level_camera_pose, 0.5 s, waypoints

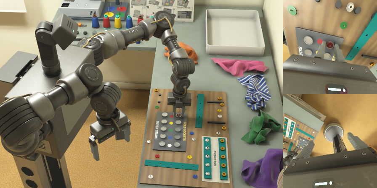R -122 996 878, 0 100 0, -77 0 -64, 110. L 142 1415 1455, 0 100 0, 99 0 -10, 28. Base. Camera 1452, -2 66 75, 100 3 0
R469749470500600500423500436110 L536854614500600500599500490028 B500500500

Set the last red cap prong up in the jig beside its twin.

R470749470 L535849612500600500599500490028
